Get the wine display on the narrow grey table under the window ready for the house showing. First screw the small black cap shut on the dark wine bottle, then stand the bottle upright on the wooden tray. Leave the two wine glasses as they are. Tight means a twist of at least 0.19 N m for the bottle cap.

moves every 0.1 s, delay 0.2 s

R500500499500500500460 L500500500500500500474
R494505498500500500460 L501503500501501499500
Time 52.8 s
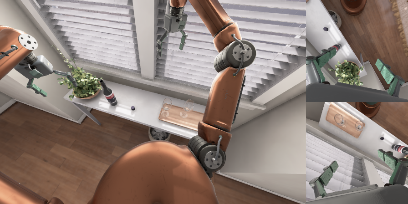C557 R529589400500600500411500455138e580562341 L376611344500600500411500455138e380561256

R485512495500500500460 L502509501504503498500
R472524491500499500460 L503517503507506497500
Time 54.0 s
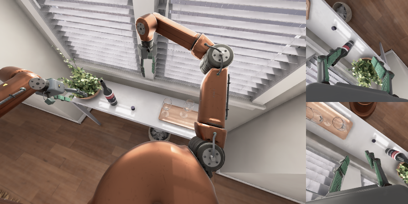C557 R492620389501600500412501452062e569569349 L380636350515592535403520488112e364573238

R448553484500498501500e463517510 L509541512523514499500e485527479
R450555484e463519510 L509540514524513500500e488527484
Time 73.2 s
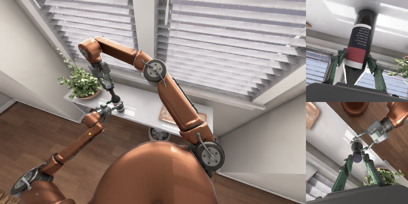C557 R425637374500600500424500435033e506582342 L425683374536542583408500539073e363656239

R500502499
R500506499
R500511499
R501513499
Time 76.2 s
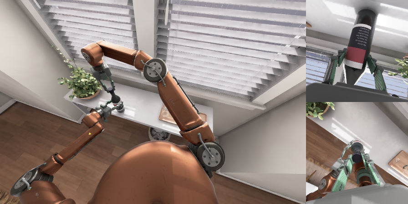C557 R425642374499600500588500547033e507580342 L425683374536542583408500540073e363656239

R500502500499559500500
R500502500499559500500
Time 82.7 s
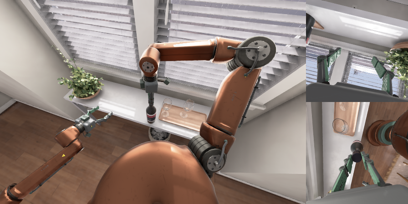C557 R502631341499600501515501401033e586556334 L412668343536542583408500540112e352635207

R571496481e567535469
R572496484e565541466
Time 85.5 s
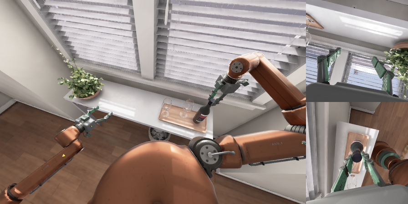C557 R598638345501600500515500401033e644595275 L412668343536543583408500540112e352635207

hold
hold
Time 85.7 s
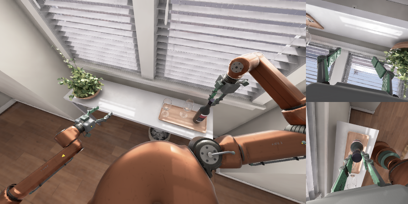C557 R598638345501600500515500401033e644595275 L412668343536542583408500540112e351635207

hold
R500497499
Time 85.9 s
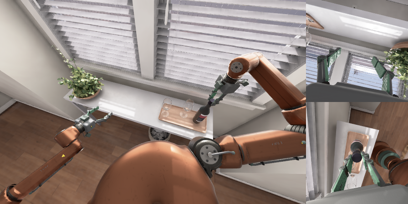C557 R598638345501600500515500401033e644595275 L412668343536542583408500540112e352634206

R500499499
R500502499e500495495
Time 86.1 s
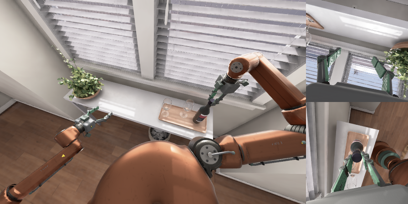C557 R598638345501600500515500401033e644595275 L412668343536542583408500540112e351634206

R500504499e499492494
R499504499e499492494
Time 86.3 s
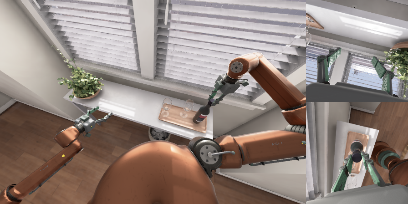C557 R598638345501600500515500401033e644595275 L412668343536542583408500540112e352634206

R499503499
R499503499
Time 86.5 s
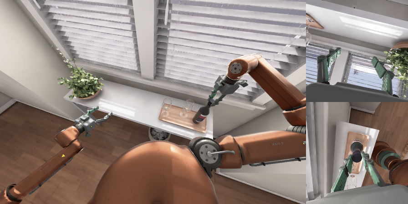C557 R598639345501600500515499401033e644594274 L412668343536543583408500540112e351634206

R500503500
R500496499
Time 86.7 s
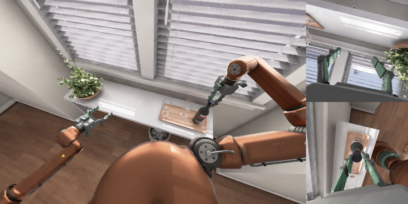C557 R598640345501600500515500401033e644593274 L412668343536542583408500540112e352634206

R500496500
hold
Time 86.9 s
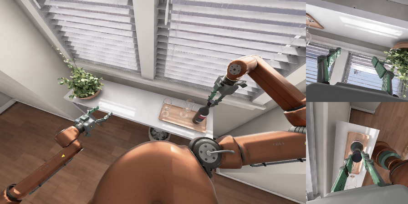C557 R598640345501600500515500401033e644593274 L412668343536542583408500540113e352634207

hold
hold
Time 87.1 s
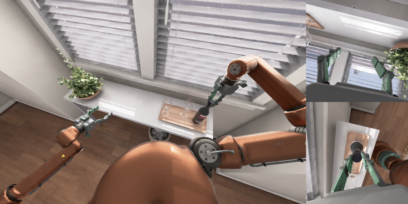C557 R598640345501600500515499401033e643592273 L412668343536543583408500540112e351634206

hold
R500497499
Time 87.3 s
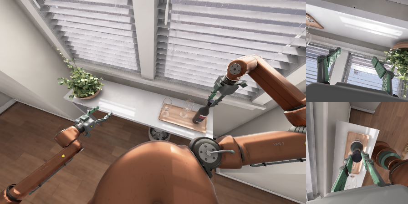C557 R598640345501600499515499401033e643592274 L412668343536542583408500540113e352634206

R500501499500500500533
hold
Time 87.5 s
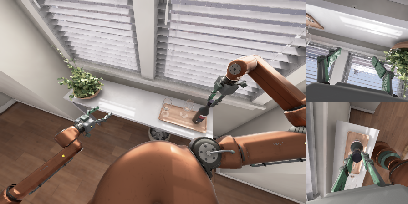C557 R598640345501600499515499401033e643592273 L412668343536542583408500540112e352634206

hold
R500501500
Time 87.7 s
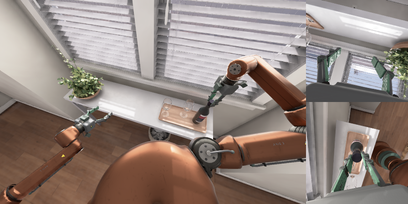C557 R598640345500600500515500401035e644592274 L412668343536542583408500540112e352634207

hold
hold
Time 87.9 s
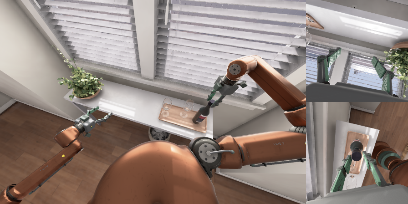C557 R598640345501600500515500401049e644592274 L412668343536542583408500540112e352634207

hold
hold
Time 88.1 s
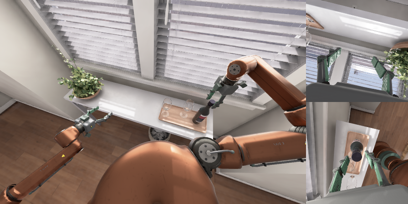C557 R598640345501600500515499401066e644592274 L412668343536542583408500540112e352634207

R500498500
R500487500
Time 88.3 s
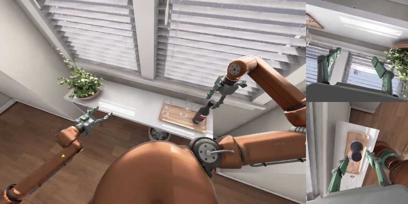C557 R598640345501600500515499401066e644592274 L412668343536542583408500540112e352634207

R499473499
R499455496e497489504
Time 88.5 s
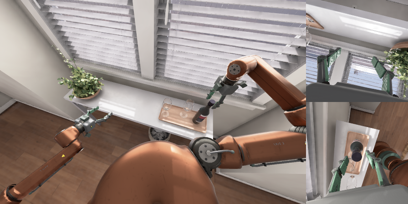C557 R598640345501600499515499401066e644592274 L412668343536542583408500540112e352634207

R497443491e494479501
R494438482e492472494
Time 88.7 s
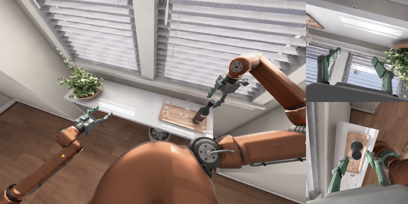C557 R598636345501600500515499401066e643592274 L412668343536542583408500540112e352634207

R491440475500500500500e491470488
R491451473e492476487
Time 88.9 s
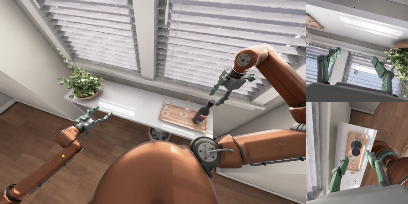C557 R598626343500600500515500401066e643589275 L412668343536542583408500540112e352634206

R493463477e494481488
R495479486e496489492
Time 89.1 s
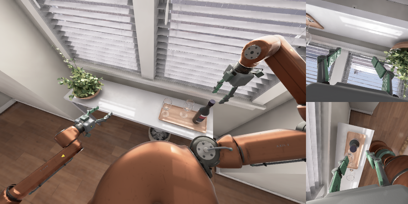C557 R596616339500600500515500401066e641584273 L412668343536542583408500540112e352634207

R498490493
hold
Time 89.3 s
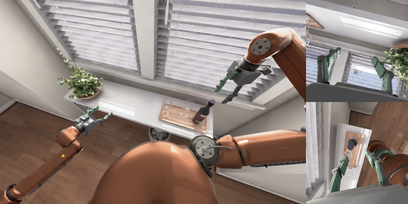C557 R595611336501600500515500401066e640581271 L412668343536542583408500540112e352634207

hold
hold
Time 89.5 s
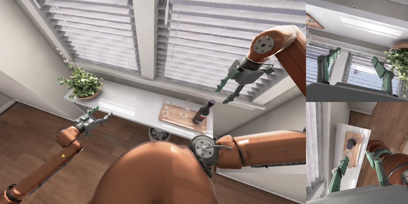C557 R595609335501600500515500401066e640580270 L412668343536542583408500540112e352634207

hold
hold
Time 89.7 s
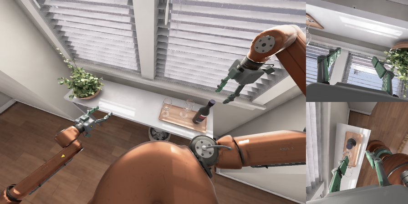C557 R595609334500600500515500401066e640580270 L412668343536542583408500540112e352634207

hold
hold
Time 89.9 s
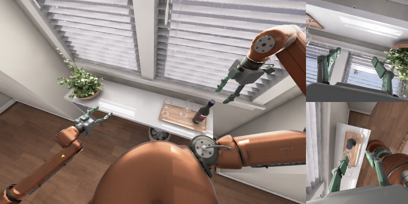C557 R595609334500600500515500401066e640580270 L412668343536542583408500540112e352634207

hold
hold
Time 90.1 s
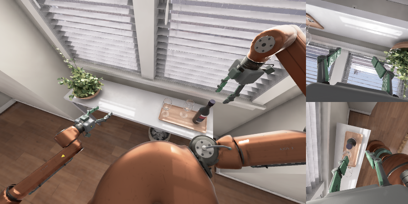C557 R595609334500600500515500401066e640580270 L412668343536542583408500540112e352634207

hold
hold
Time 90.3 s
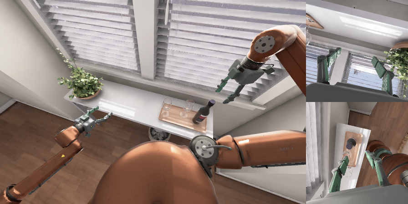C557 R595609334500600500515500401066e640580270 L412668343536542583408500540112e352634207

done
